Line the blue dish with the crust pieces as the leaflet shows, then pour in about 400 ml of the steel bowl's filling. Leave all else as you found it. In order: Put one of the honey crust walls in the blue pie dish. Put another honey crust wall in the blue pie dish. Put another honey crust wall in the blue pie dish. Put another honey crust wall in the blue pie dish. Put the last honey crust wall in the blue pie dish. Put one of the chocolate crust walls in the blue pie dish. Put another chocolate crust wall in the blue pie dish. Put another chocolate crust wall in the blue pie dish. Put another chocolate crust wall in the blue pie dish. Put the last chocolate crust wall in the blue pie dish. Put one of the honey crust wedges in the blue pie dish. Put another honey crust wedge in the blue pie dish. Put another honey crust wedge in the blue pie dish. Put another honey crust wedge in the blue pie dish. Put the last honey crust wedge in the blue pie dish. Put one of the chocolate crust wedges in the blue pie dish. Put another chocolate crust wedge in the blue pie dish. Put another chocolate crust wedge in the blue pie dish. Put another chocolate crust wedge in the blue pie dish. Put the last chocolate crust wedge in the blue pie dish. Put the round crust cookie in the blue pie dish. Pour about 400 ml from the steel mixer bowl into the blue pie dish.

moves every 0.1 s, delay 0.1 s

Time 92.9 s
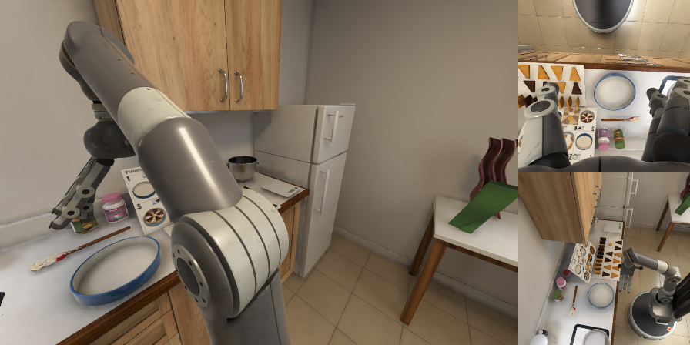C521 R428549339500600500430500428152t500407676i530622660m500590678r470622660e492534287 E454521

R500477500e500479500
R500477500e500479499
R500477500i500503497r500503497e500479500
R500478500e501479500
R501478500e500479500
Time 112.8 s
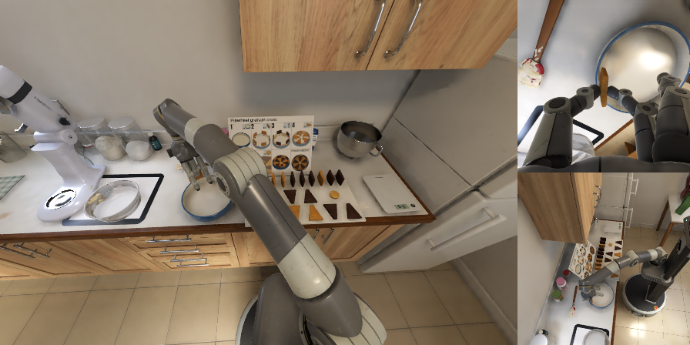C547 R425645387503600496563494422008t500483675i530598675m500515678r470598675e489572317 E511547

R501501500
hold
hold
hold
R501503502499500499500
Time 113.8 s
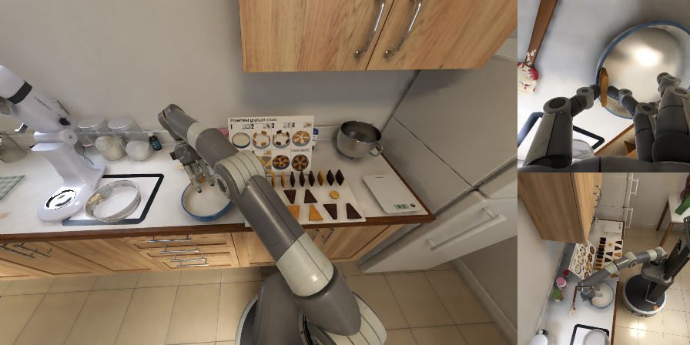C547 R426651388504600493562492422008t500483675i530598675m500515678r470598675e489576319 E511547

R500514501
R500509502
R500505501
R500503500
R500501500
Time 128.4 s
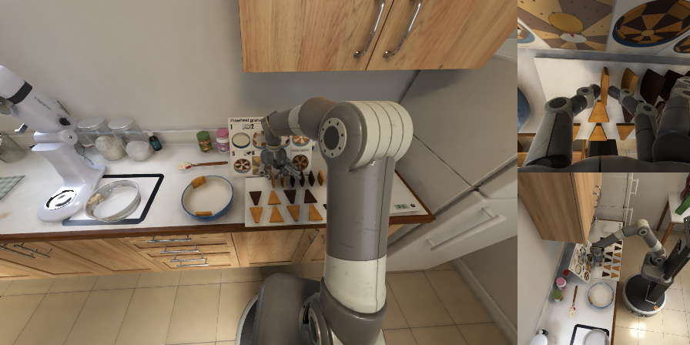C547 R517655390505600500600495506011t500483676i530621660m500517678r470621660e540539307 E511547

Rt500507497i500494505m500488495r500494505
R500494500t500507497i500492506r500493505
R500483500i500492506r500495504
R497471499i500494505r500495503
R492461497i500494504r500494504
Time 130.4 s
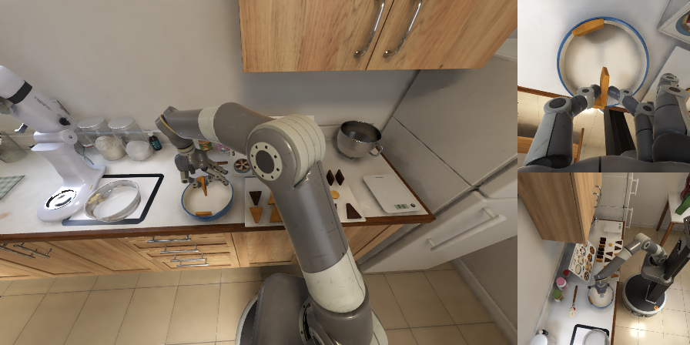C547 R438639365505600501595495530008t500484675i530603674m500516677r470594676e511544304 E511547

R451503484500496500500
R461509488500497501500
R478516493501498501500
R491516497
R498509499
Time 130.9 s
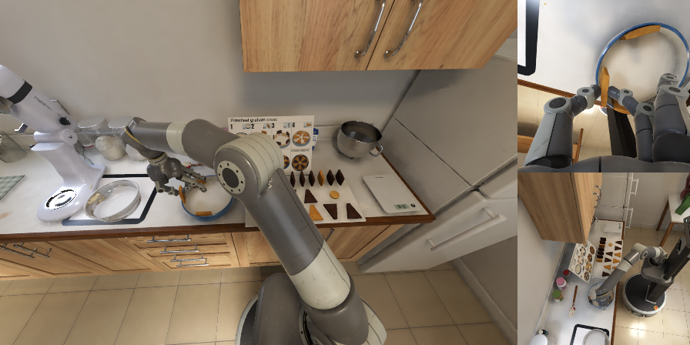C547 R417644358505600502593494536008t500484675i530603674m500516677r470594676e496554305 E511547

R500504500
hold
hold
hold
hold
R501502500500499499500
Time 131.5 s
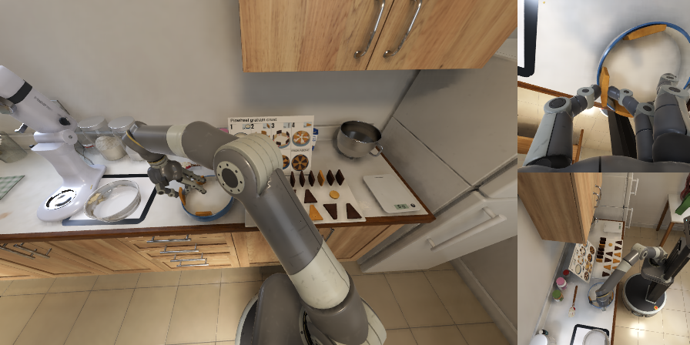C547 R417646358505600502593495536008t500484675i530603674m500516677r470594676e495555306 E511547

R500506500500499498500
R500511500
R500514500
R500516500
R500516500
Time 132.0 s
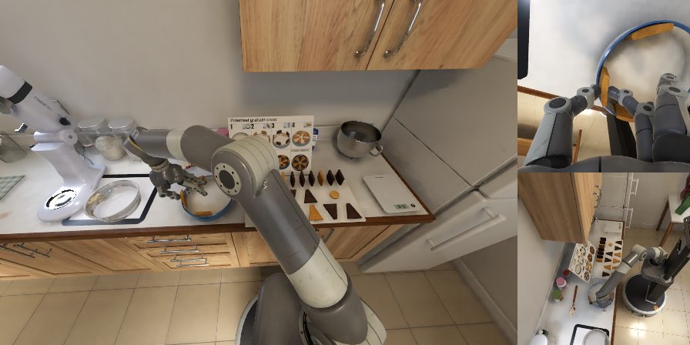C547 R417651358506600502593493537008t500484675i530603674m500516677r470594676e494557307 E511547

R499513499
R499509499
R499505500
R500503500
hold
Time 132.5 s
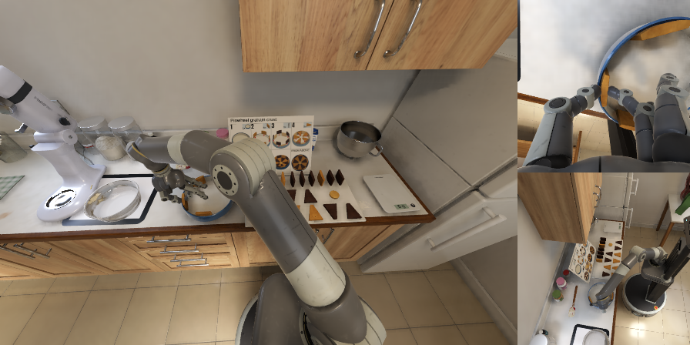C547 R416657358506600502593493537008t500484675i530603674m500516677r470594676e493559308 E511547

hold
hold
Rt500505499i500504498m500491497
Rt500502499i500501499m500497499
Rt500499500i500499500m500501500
R500501500t500498500i500499501m500502500
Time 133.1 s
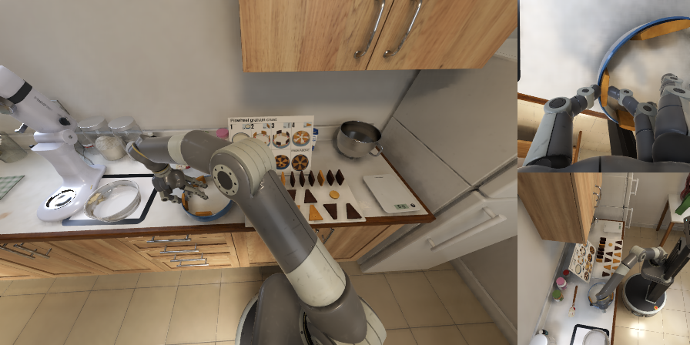C547 R416657358506600502593493537009t500484676i530604673m500516678r470594676e493559308 E511547

Rt500496500i500496502m500503500
Rm500503500
Rt500496500i500501499r500504498
Ri500502499m500501500
R500498500t500498500i500508496r500511495
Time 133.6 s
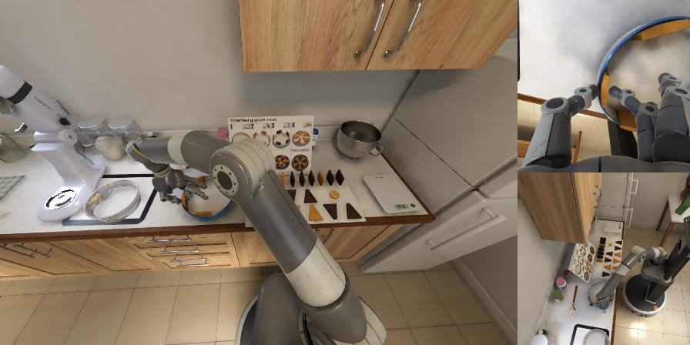C547 R416657358506600502593493537017t500479675i530601674m500520678r470596676e493559308 E511547

R500489500t500498500i500515490r500516491
R503479501m500501500r500516490e505494499
R514475504500501500500i500511492r500515490e513488499
R527477507500502500500i500510491r500513490
R542486511500503500500i500508493
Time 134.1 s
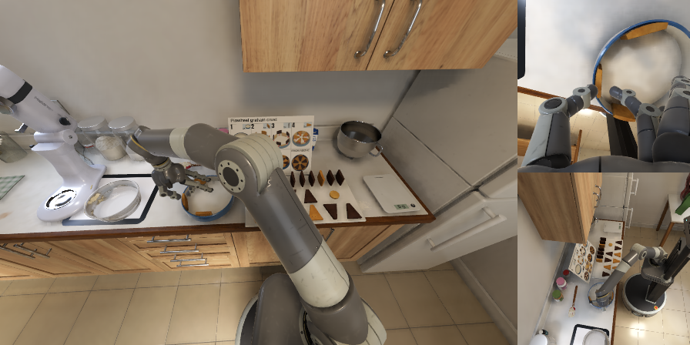C547 R420649359506600502593493536020t500477676i530618663m500521678r470617663e496556307 E511547

R552495515499504500500r500505495
R556499517499505500500
R556500516500505500500i500505496
R556499515500504500500r500501499
R556499515499504499500i500504496
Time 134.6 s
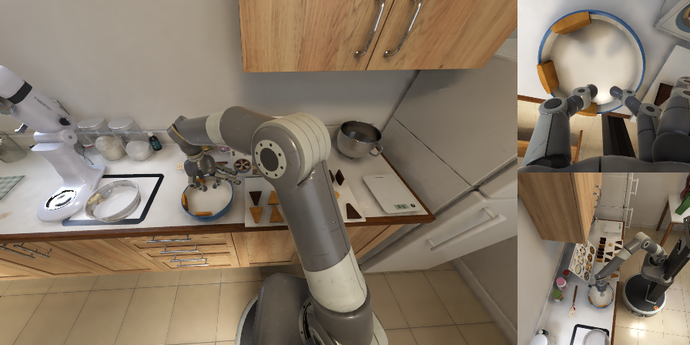C547 R449647367506600502596494528020t500477676i530622659m500521678r470624657e513544304 E511547

R556500516499505499500r500501500
R556500517500505500500i500501499
R556499516500505500500e525492497
R556499516500504500500e524494498
R556500516500504500500
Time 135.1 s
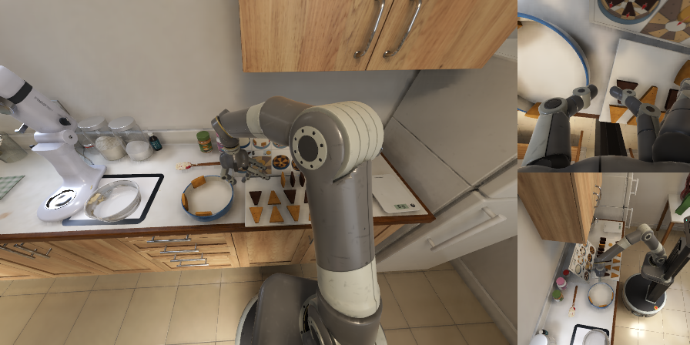C547 R481646377505600501598495519020t500477676i530625657m500521678r470625657e527538302 E511547

R555500516500505500500
R556500515500505499500
R556500516500505499500
R554500516500505500500
R551500515500504500500
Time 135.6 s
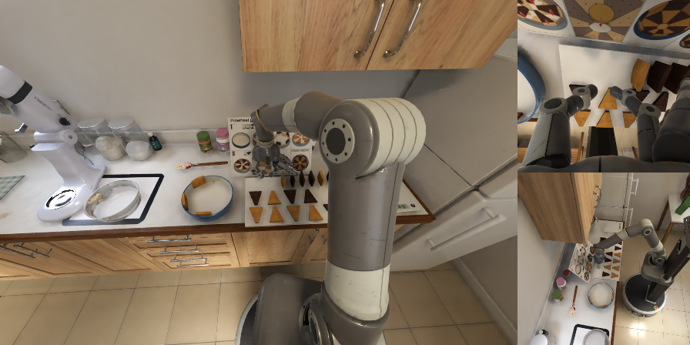C547 R512646385505600500599495510020t500477676i530625657m500521678r470625657e538536301 E511547

R541500512500503500500
R529501508500502500500
R516502504
R508502502500501499500
hold
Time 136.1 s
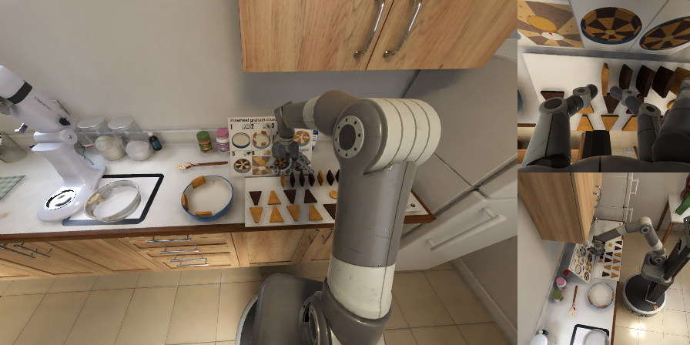C547 R529647390505600500600495506020t500477676i530625657m500521678r470625657e544536302 E511547

R500501500
hold
hold
R500504500
R500509500
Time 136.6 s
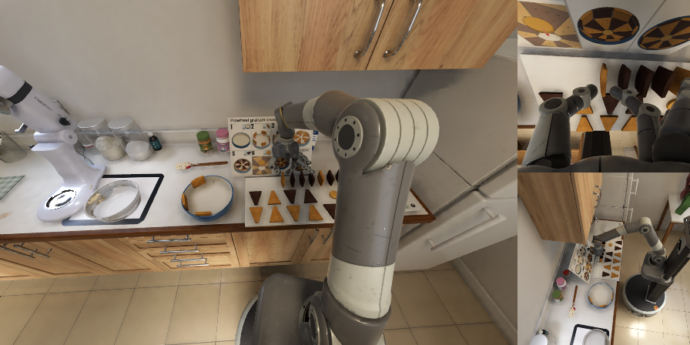C547 R529648390505600500600495506020t500477676i530625657m500521678r470625657e544537303 E511547

R500513500
R500514500501501500500
R500512500
R500508500
R501505500
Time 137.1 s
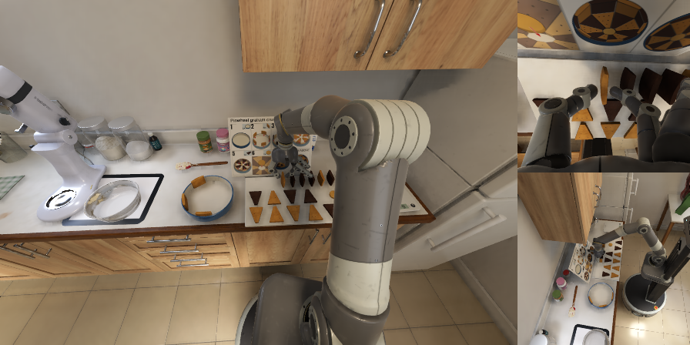C547 R529654390505600500600495505020t500477676i530625657m500521678r470625657e543538305 E511547

hold
R500501500
hold
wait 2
Rt500504500m500495500
hold
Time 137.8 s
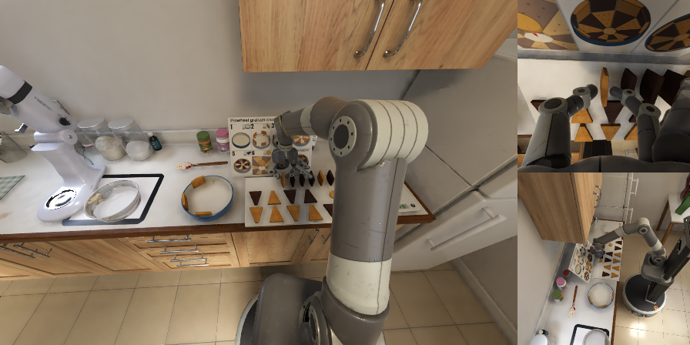C547 R529655391505600501600495505020t500477676i530625657m500521678r470625657e543538305 E511547

Rt500504500
Rt500504500m500495500
Rt500504500
Rt500501500i500499501m500497499
Rt500503499i500495504m500493497r500497502
Rt500506497i500493506m500489495r500493506
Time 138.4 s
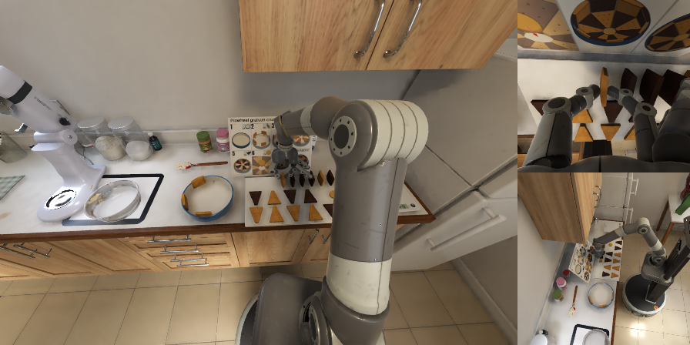C547 R529655391505600501600495505010t500482676i530625657m500516679r470625657e543538305 E511547

R500494499i500493506r500490508
R500482499t500508497i500492506m500489496r500492506
R497470498500496500500t500507498i500492506r500494504
R492461496500489500500i500492506r500498501
R484467493499479500500i500492505
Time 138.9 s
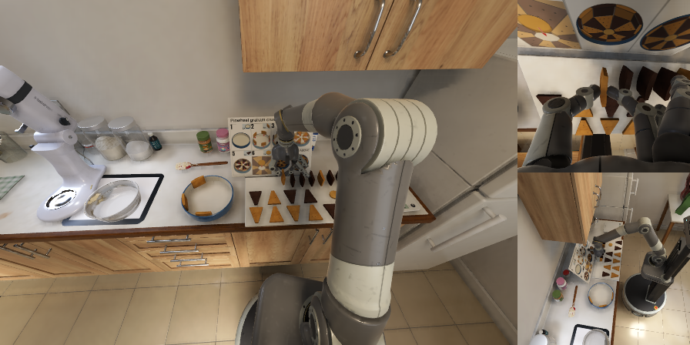C547 R529648390505600501600495507008t500483675i530614666m500514678r470608670e543536302 E511547

R474483488499467500500i500492505r500503498e502494489
R468497485500460500500i500492505
R467500484500458500500i500492504
R467499484499458500500
R467500484499459500500
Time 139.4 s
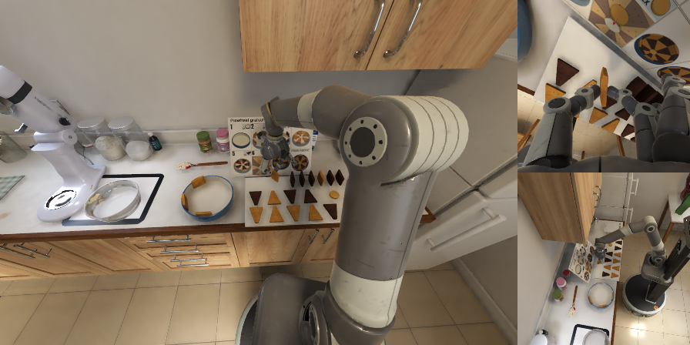C547 R515639384504600504576494565008t500483676i530602673m500514678r470605672e543532295 E511547

R468501484500459501500i500496502r500503498
R468499484500458501500
R468499484500458500500
R467500485500459500500
R467500485499459500500
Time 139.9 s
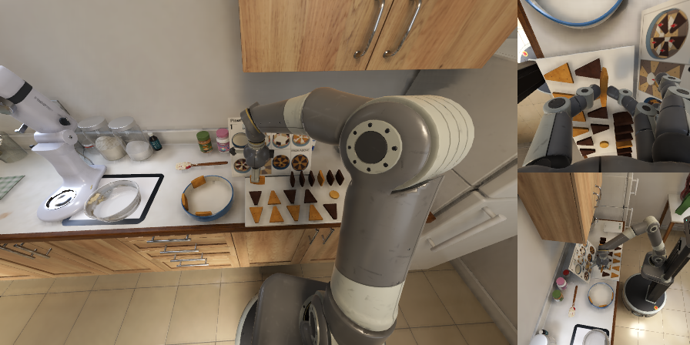C547 R496639375500600506504494600008t500483676i530596676m500514678r470605672e542531292 E511547

R468500485499458500500
R468500485500458501500
R467500484500459501500e501504508
R468501485500459500500
R469502487500460500500
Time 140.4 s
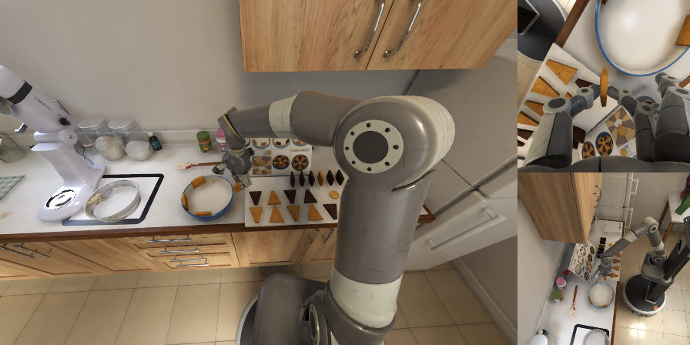C547 R478639366496600504430495571008t500483676i530595676m500514678r470605672e541532295 E511547

R474507488499468501500
R483515491500479501500
R492516496500488500500
R497510499
R499504500
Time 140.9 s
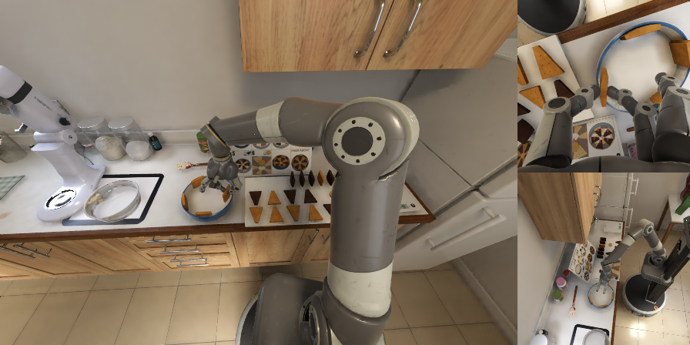C547 R466644360495600501404495526008t500483676i530595676m500514678r470605672e539536302 E511547

hold
hold
hold
R501503499
R502506499
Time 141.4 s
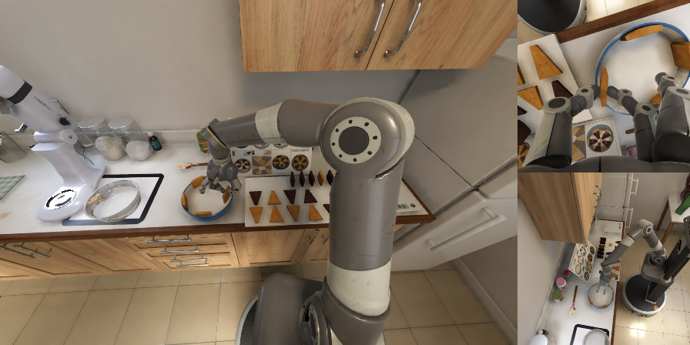C547 R466646360495600501404495526008t500483676i530595676m500514678r470605672e539537302 E511547

R502510499501501499500
R501514500
R500517499500500500500
R501517500
R502513500
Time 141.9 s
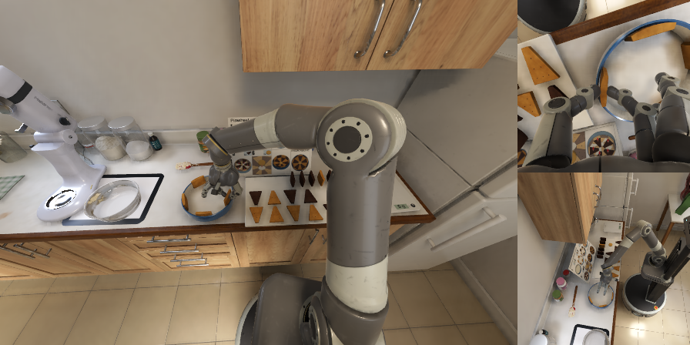C547 R466653360496600501404496527008t500483676i530595676m500514678r470605672e538538304 E511547

R502508499
R501505499
R501503500
hold
hold
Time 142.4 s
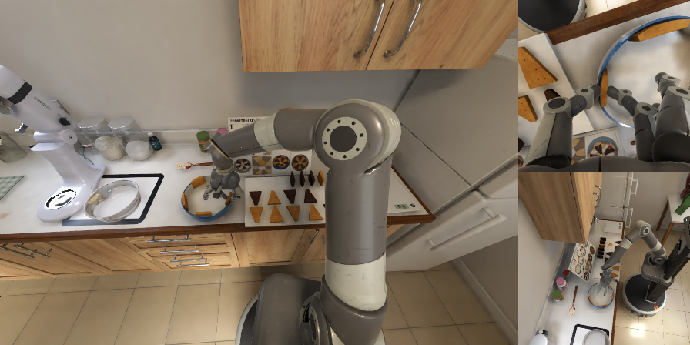C547 R467657360496600501404495527008t500483675i530595676m500514678r470605672e538539306 E511547

R500501500t500505498i500499500m500492497r500502499
Rt500502499m500497499r500501500
Rt500499500i500501500m500501500
Rt500498500i500501500m500502500
Rt500496500m500503500
Rt500496500m500504500
hold
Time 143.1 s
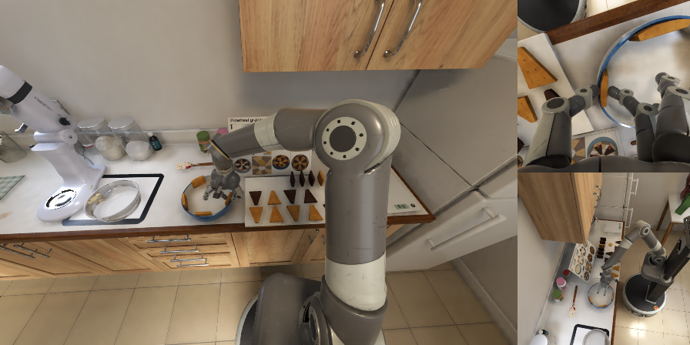C547 R467657360496600501404495527014t500480676i530596676m500517678r470605672e538539306 E511547

Rt500498500i500514492r500509494
R500498500i500517490r500514489
R501489500t500499500i500516490m500501500r500511492
R503480501500502500500i500516489r500508493
R513476503500509500500i500513490r500508493
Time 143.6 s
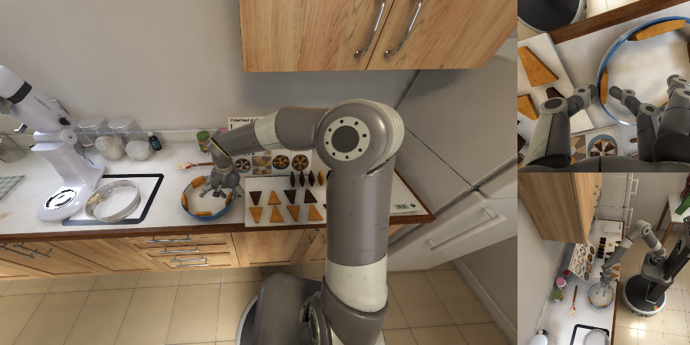C547 R467654360495600502404495527019t500477676i530612667m500520678r470617664e538538305 E511547

R525477507500518500500r500507494
R540486511499529500500i500503497
R550496515499537500500i500505496
R555500517500540500500i500505496
R555500516500540500500
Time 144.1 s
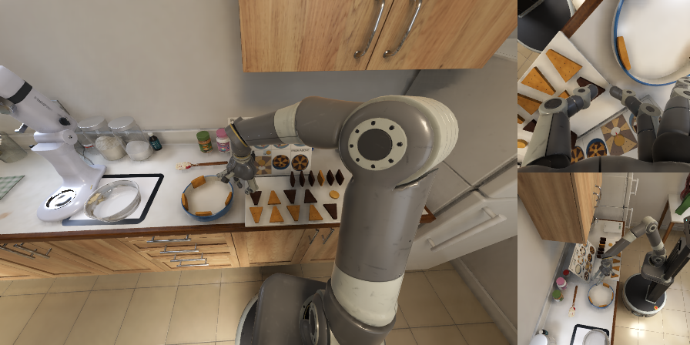C547 R487646366496600503429495571020t500477676i530623659m500521678r470625657e543532295 E511547

R555500516500539500500i500501499
R555500516500539499500i500501499
R555500516500540499500
R554500516500540500500
R554500517500539500500e511502504
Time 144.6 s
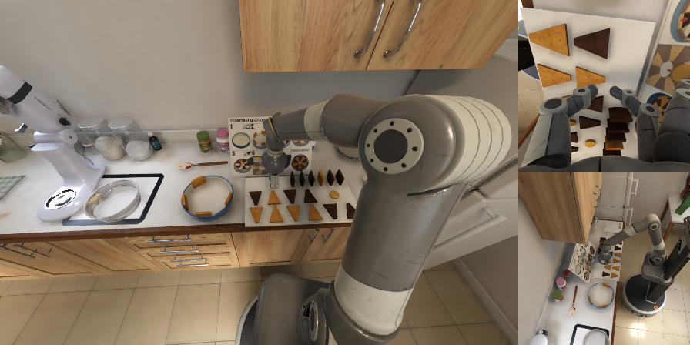C547 R518646375500600505500495600020t500477676i530623658m500521678r470625657e547530290 E511547

R555500517500539499500
R556500516500540499500
R554500516500540500500
R554500517500539500500
R554500517500539499500
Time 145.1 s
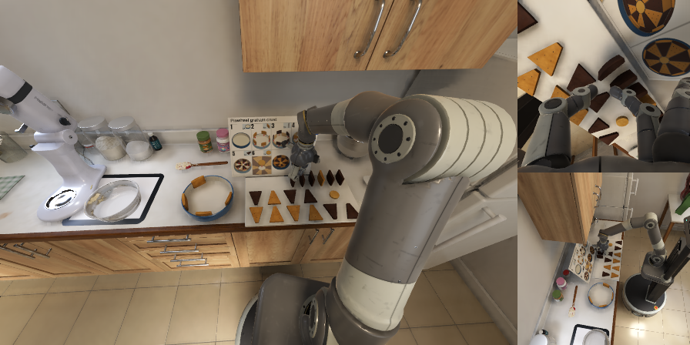C547 R548646384503600503571496571020t500477676i530623658m500521678r470625657e553532294 E511547

R553501516500538499500
R549501515500536499500
R539501511501529499500
R528501508501520499500
R516501504500511499500
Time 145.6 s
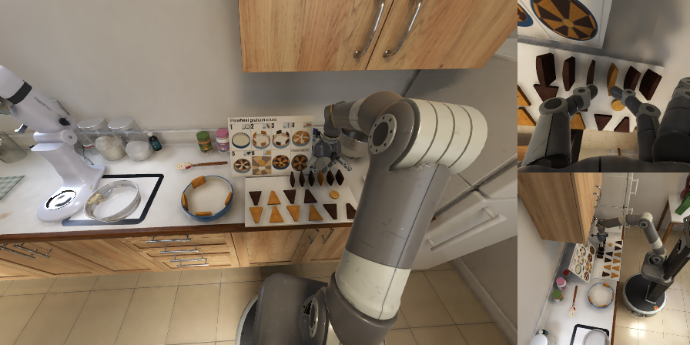C547 R574647392504600500599496513020t500477676i530623658m500521678r470625657e558537302 E511547

R507502503500505500500
R502502501
hold
hold
hold
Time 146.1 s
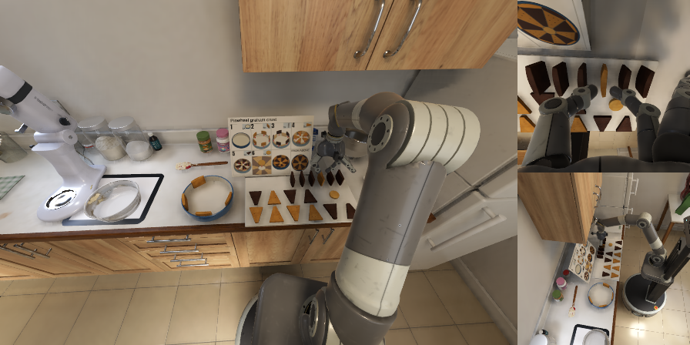C547 R577647393504600500600496505020t500477676i530623658m500521678r470625657e559539304 E511547

R500504499
R501509499
R501513499
R500515500
R500512500501500499500
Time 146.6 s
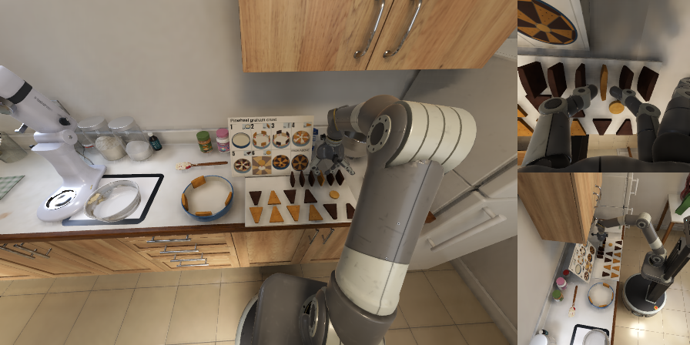C547 R578652393504600500600496506020t500477676i530623658m500521678r470625657e559539305 E511547

R500508500
R500504499500500500500
R500503500
hold
hold
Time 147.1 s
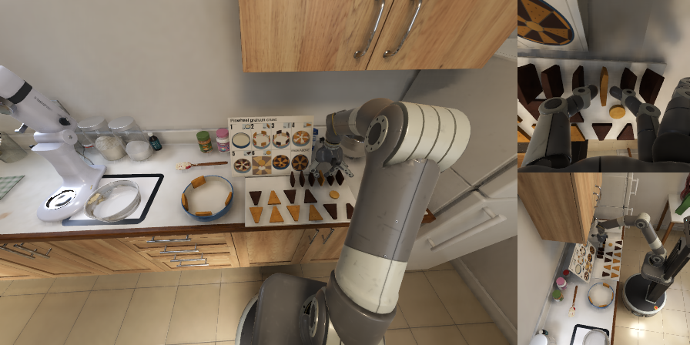C547 R578656393505600500600495505020t500477676i530623658m500521678r470625657e559540306 E511547

hold
Rt500505500m500495500
hold
Rm500495500
Rt500505500m500495500
Rt500502500i500501499m500496499r500499501
Rt500504498i500498501m500492497r500496503
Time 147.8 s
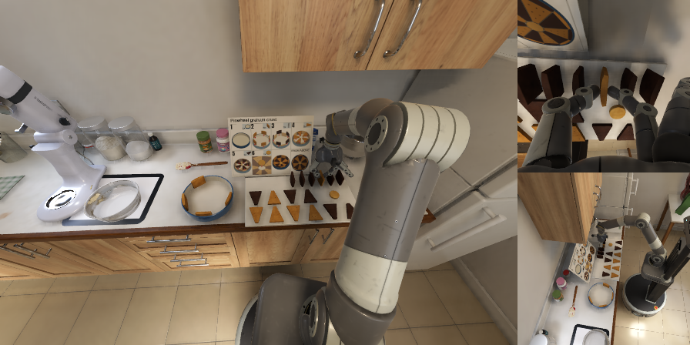C547 R578656393505600500600495505011t500482676i530623658m500516678r470625657e559540306 E511547

Rt500506497i500494505m500488495r500493506
Ri500492507m500489495r500493506
R500494499t500508497i500493505m500488495r500492506
R500483499i500494504m500489496r500492506
R497470499500497500500i500495503r500492506e500492488
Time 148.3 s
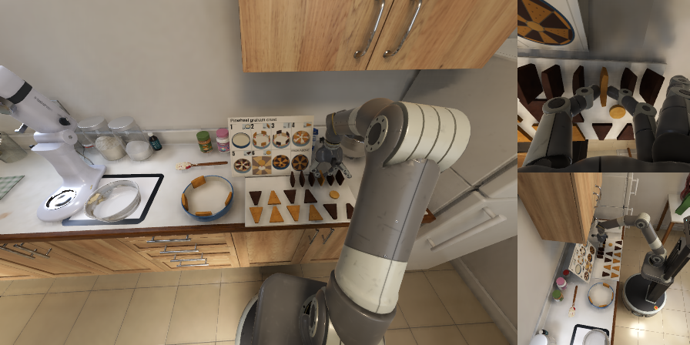C547 R578655393505600500600495505008t500483675i530613667m500514678r470617664e559540306 E511547

R491460498500491500500i500493504r500492505
R480466496500480500500t500507498i500493504r500492505
R466483494500468500500i500493504r500495503
R459496492499460500500i500493504r500494503
R458500491499458500500
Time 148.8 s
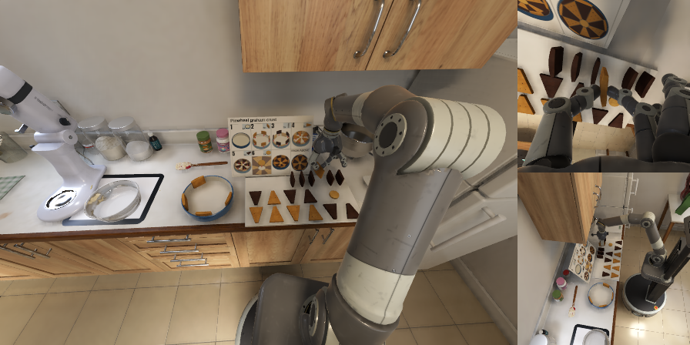C547 R569639391505600502593495535008t500483675i530604672m500515678r470605672e557535298 E511547

R458500491500458500500
R458500491500458500500i500497501r500496502
R458500492500459500500r500495502
R458500493500459500500
R458499493499459501500i500497501r500497501
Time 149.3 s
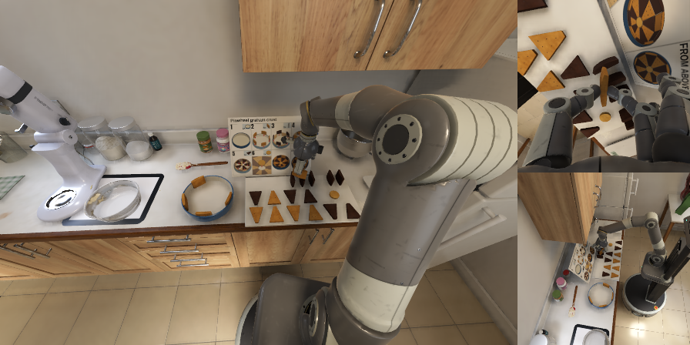C547 R545639386503600505538494592008t500483676i530597675m500515678r470598675e553531292 E511547

R458500494499459501500
R458500496500459500500
R457500497500459500500e501504508
R457499498500458500500
R458500500500458500500
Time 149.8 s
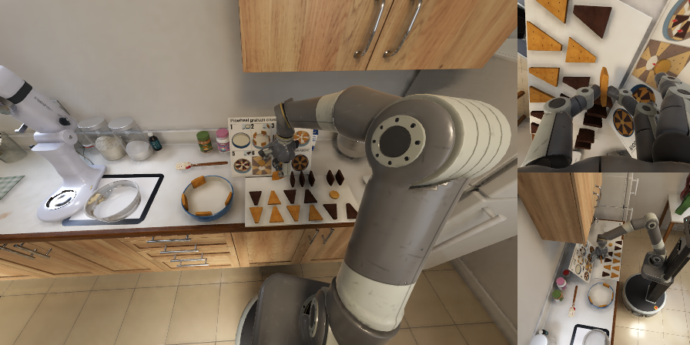C547 R521639383498600505459495591008t500483676i530594676m500515678r470595676e552532294 E511547

R456500500500459501500
R456500501500459501500
R456500503500459500500
R456500504500459500500
R455500505500459500500
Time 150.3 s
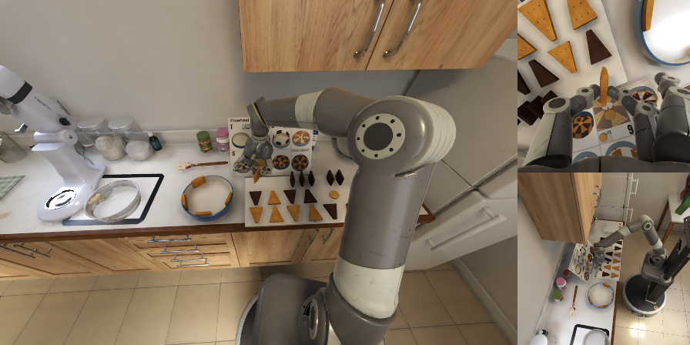C547 R496639384495600502406495532008t500483676i530594676m500515678r470595676e549537304 E511547

R456500505500459500500
R455500505500458501500
R455500505500458501500
R456501506501460500500
R457503506501461500500
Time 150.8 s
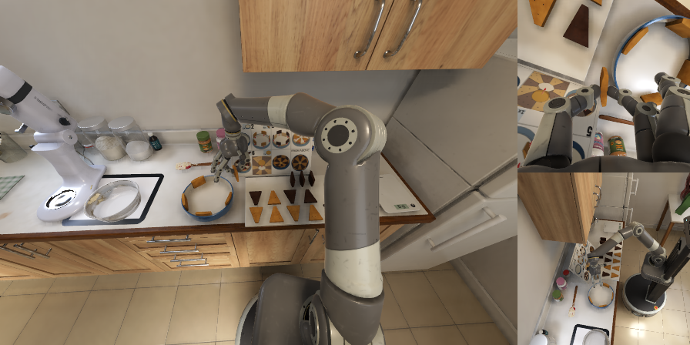C547 R471639386495600497412495453008t500483676i530594676m500515678r470595676e541548318 E511547

R465508504501468500500
R479516502501480500500
R491516501501490501500
R497510501500497501500
R500504500
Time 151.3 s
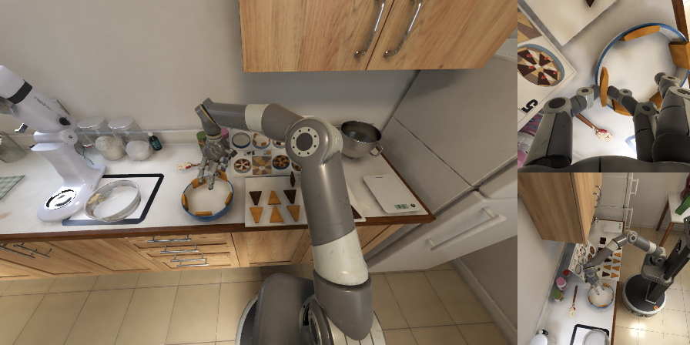C547 R455645388497600496445495416008t500483676i530594676m500515678r470595676e531559327 E511547

hold
hold
hold
hold
R501502501
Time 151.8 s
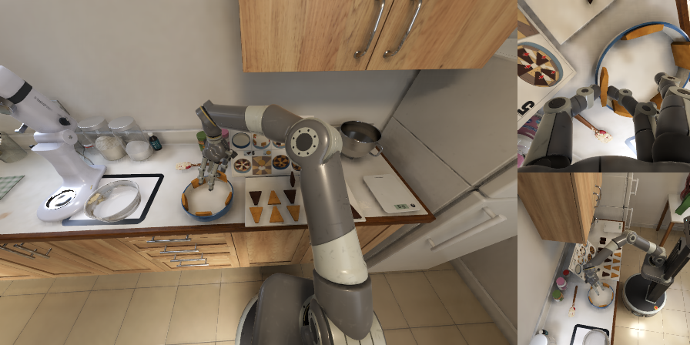C547 R455646388497600496445495416008t500483676i530594676m500515678r470595676e531559327 E511547

R501506502500500501500
R501511501
R501514500e503507506
R501515500
R501516501
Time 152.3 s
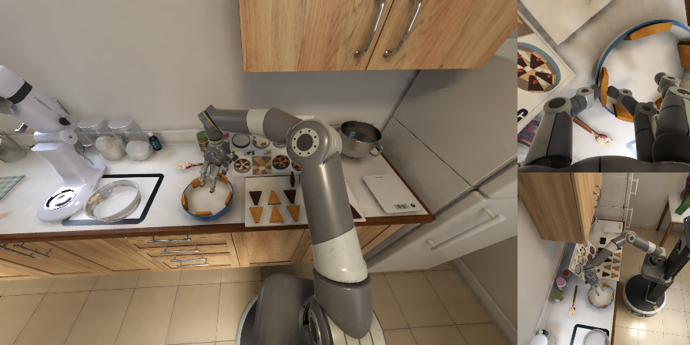C547 R456651389496600496445494416008t500483676i530594676m500515678r470595676e532561329 E511547

R500513501
R500509501
R501505501
R501503500
hold
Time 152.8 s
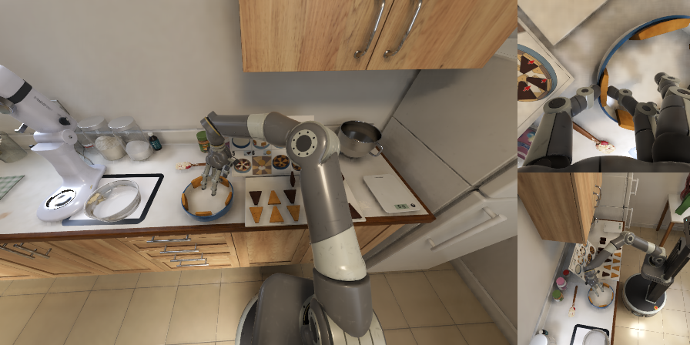C547 R456657389496600496445494416008t500483676i530594676m500515678r470595676e532563330 E511547

R500501500
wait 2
Rt500504499m500494498
Rt500499500m500499500
Rt500498500m500501500
Rt500497500m500503500
Rt500496500m500504500
Rt500496500m500504500
Rt500496500
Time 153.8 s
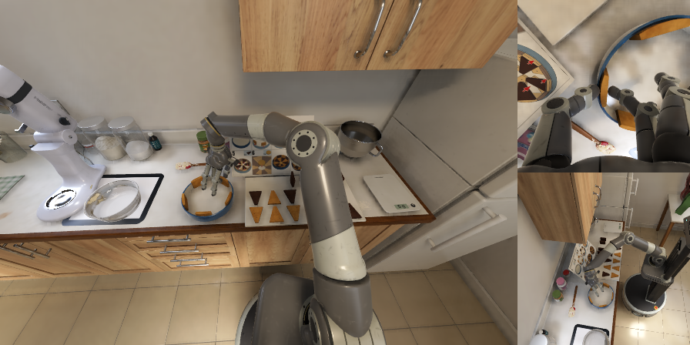C547 R456657389496600496445494416015t500480676i530594676m500518678r470595676e532563330 E511547

Rt500498500i500502499r500502499
Ri500515492m500501500r500515492
Ri500517491r500517491
R500494500i500516490r500516490
R500484500i500515489r500515489
R506476497500507500500i500513490r500513490
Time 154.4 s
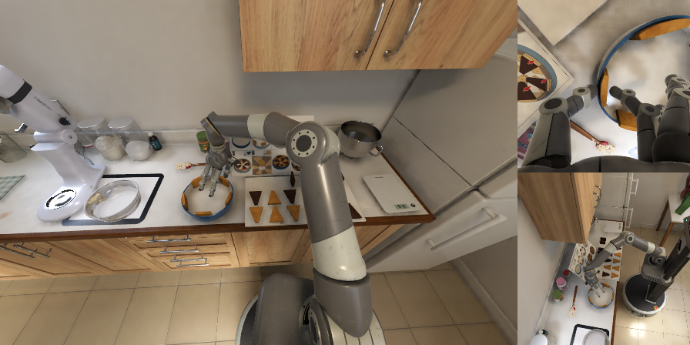C547 R456656389496600496445494416020t500477676i530610668m500521678r470611668e532563330 E511547

R516475493500518500500
R526481490500529500500i500505496r500505496
R533491489499538500500i500503498
R536498487499542500500
R536500486499542500500
